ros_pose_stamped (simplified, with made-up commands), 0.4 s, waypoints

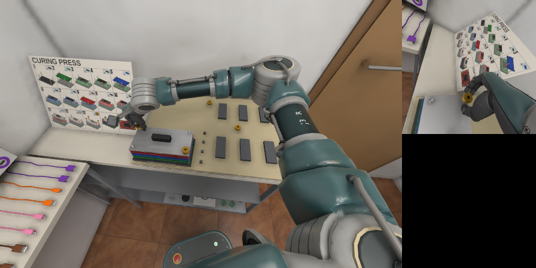R 560 89 110, 2 -1 -100, 81 58 1, 28, tips 14 25 124, 24 68 126, 6 69 126, -10 43 56, -22 42 51. Base. Head -17 53. Camera 124 -24 574, 57 -17 -80, -29 -96 0
pose: {position: {x: 0.5601, y: 0.0894, z: 0.1102}, orientation: {x: 0.458, y: 0.889, z: 0.000, w: 0.008}}
gripper: {position: 0.0285}
thumb: {thumb_x: 0.0141, thumb_y: 0.0252, thumb_z: 0.1240}
index: {index_x: 0.0241, index_y: 0.0684, index_z: 0.1255}
middle: {middle_x: 0.0060, middle_y: 0.0690, middle_z: 0.1255}
ring: {ring_x: -0.0100, ring_y: 0.0427, ring_z: 0.0559}
little: {little_x: -0.0219, little_y: 0.0416, little_z: 0.0507}
base: {forward: 0.0000, left: 0.0000, turn_left: 0.000}
head: {pan: -0.299, tilt: 0.931}

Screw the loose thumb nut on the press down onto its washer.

pose: {position: {x: 0.5616, y: 0.0889, z: 0.1113}, orientation: {x: 0.170, y: 0.985, z: 0.001, w: 0.008}}
gripper: {position: 0.0297}
thumb: {thumb_x: 0.0151, thumb_y: 0.0242, thumb_z: 0.1240}
index: {index_x: 0.0240, index_y: 0.0686, index_z: 0.1255}
middle: {middle_x: 0.0060, middle_y: 0.0695, middle_z: 0.1255}
ring: {ring_x: -0.0099, ring_y: 0.0412, ring_z: 0.0605}
little: {little_x: -0.0220, little_y: 0.0394, little_z: 0.0549}
base: {forward: 0.0001, left: 0.0001, turn_left: 0.000}
head: {pan: -0.297, tilt: 0.931}
